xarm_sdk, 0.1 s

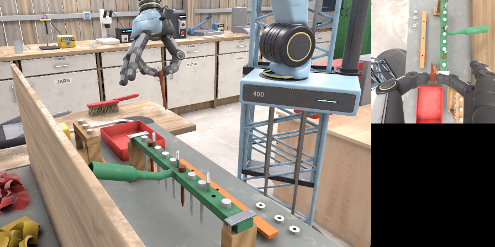R 417 -282 294, 30 29 -91, 81 -59 8, 13, tips 0 -20 157, 30 96 176, 0 16 160, -30 95 176. Camera 1210 144 495, -85 -38 -36, -40 92 -1
arm.set_servo_cartesian([417.1, -282.2, 293.7, 174.8, -24.0, 56.2])
arm.set_gripper_position(73)
arm.move_thumb(0.0, -19.9, 157.4)
arm.move_index(30.3, 95.5, 176.3)
arm.move_middle(0.0, 16.4, 160.0)
arm.move_ring(-30.3, 95.1, 176.3)

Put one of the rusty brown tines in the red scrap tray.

arm.set_servo_cartesian([376.2, -321.8, 283.9, 173.8, -28.1, 56.1])
arm.set_gripper_position(2)
arm.move_thumb(0.0, -16.1, 156.2)
arm.move_index(30.3, 95.4, 176.4)
arm.move_middle(0.0, 8.5, 156.6)
arm.move_ring(-30.3, 94.8, 176.5)
